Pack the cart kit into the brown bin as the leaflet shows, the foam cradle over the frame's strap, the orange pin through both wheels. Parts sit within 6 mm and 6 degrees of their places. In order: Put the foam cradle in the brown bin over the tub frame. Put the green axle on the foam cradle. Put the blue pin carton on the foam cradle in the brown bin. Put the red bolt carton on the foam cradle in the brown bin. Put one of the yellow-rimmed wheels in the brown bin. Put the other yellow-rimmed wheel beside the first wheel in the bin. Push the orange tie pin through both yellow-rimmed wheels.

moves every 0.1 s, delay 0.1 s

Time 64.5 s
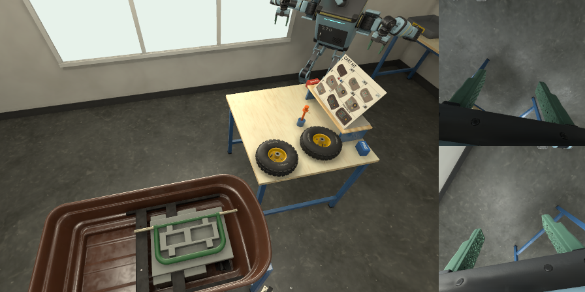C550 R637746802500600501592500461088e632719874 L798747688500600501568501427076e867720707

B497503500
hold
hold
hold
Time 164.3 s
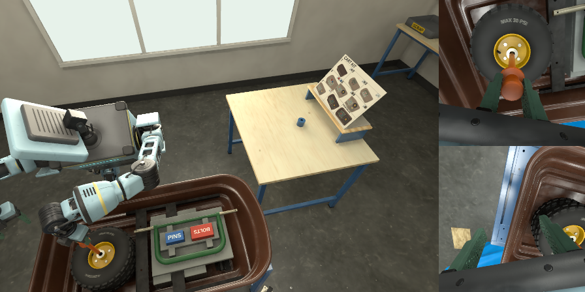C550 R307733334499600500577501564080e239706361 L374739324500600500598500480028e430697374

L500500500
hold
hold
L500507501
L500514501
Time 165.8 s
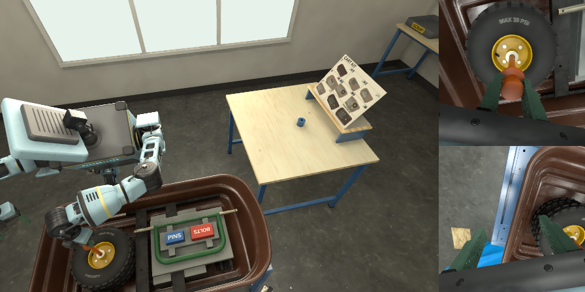C550 R307734334499600500577501564080e239706361 L373747324500600500598500480028e432702373

L500526499
L500526500
L500524500
L500520500e502506499
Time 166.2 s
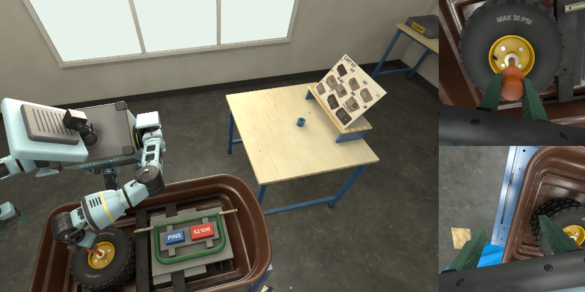C550 R307734334499600500577501564080e239706361 L374758324500600500598500480028e434708372

L500516500
L500512500
L500511500
L500510500
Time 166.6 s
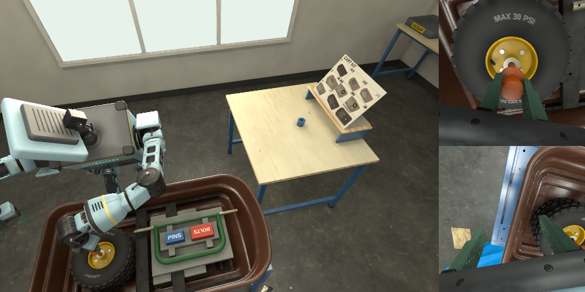C550 R307734334499600500577501564080e239706361 L374765324500600500598500480028e434710371

L500506500
hold
hold
L500508500
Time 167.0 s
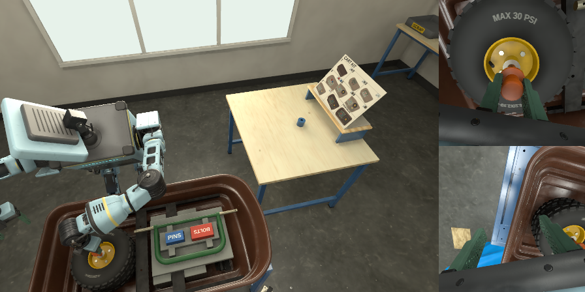C550 R307734334499600500577501564080e239706361 L374767324500600500598500480028e434711371

L500517500
L500521499
L500518499
L500515500
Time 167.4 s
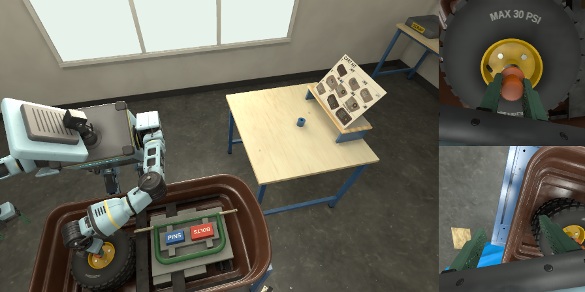C550 R307734334499600500577501564080e239706361 L373774324500600500598500480028e435714370

L500511500
L501506500
hold
hold
L500502500500500500524
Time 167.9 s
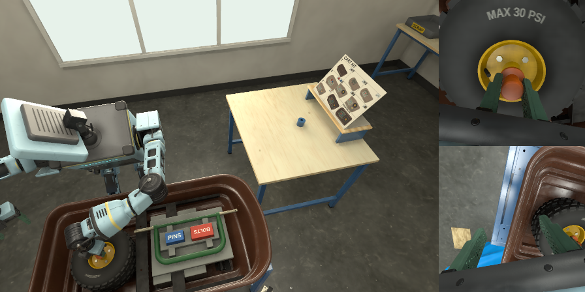C550 R306734334499600500577501564080e239706361 L373777324500600500598500480028e435717370

hold
hold
hold
L500492500
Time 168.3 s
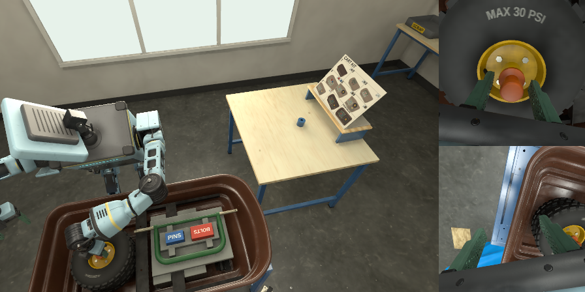C550 R307734334499600500577501564080e239706361 L374778324500600500598500480052e435717370

L500480500
L501468501e501480504
L502461505
L504457512500500500528
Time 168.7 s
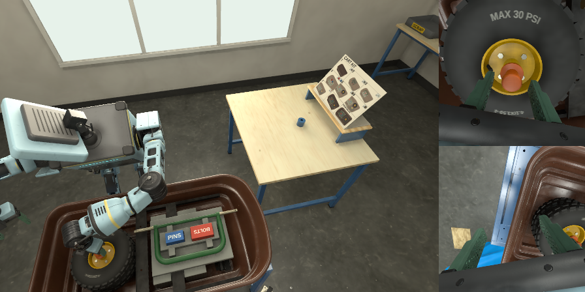C550 R307734334499600500577501564080e239706361 L374768324500600500598500480052e435710371

L507457520
L510458528e518475512
L512460534e522475515
L513463536e522477516
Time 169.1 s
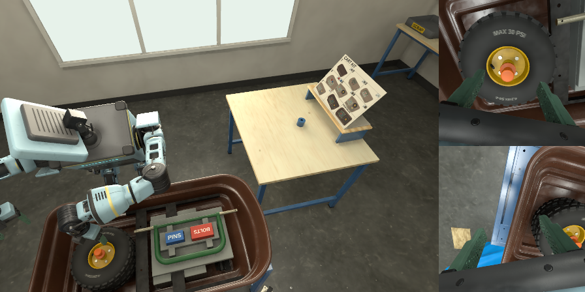C550 R307734334499600500577501564080e239706361 L377749334500600499598500480080e443699377

L513466535
L511472530
R500500500 L507480521
L504489511
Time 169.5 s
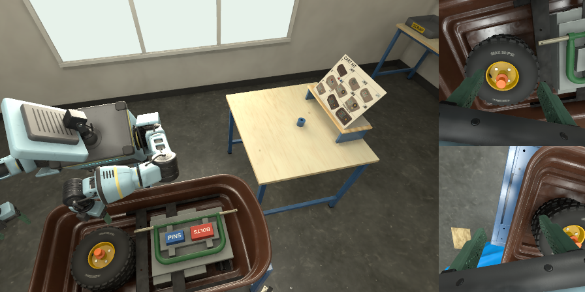C550 R307734334499600500577501564080e239706361 L382736348499600499598500480080e450693382

L501496504
hold
hold
hold
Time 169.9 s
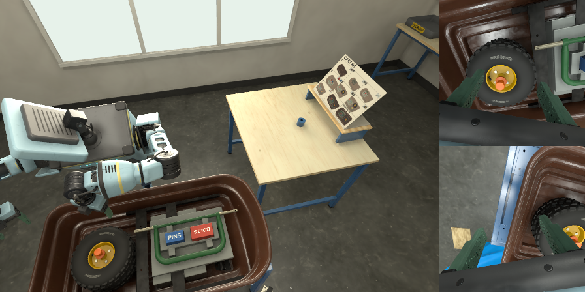C550 R307734334499600500577501564080e239706361 L382734349499600500598501480080e451692383

hold
hold
hold
hold
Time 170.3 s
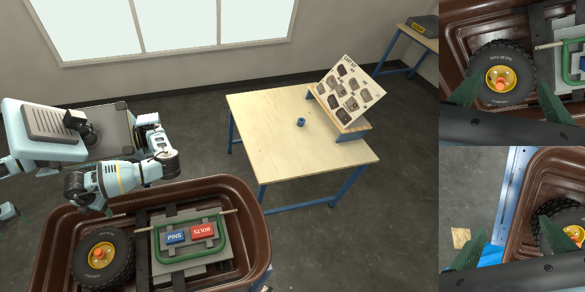C550 R307734334499600500577501564080e239706361 L382734349499600500598501480080e451692383

hold
hold
hold
hold
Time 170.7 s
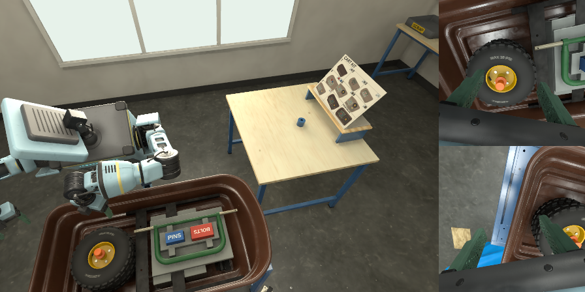C550 R307734334499600500577501564080e239706361 L382734349499600500598501480080e451692383

done
